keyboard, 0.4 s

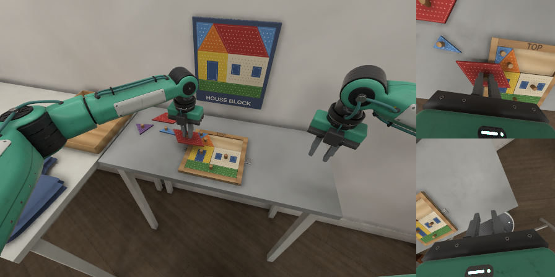R 310 413 341, 0 100 0, 83 0 -55, 27. L -75 493 503, -1 100 -1, 95 1 -30, 12. Base. Camera 556, 0 72 70, 100 0 0

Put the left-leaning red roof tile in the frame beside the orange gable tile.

L> d95 f1 w4 e2 x12
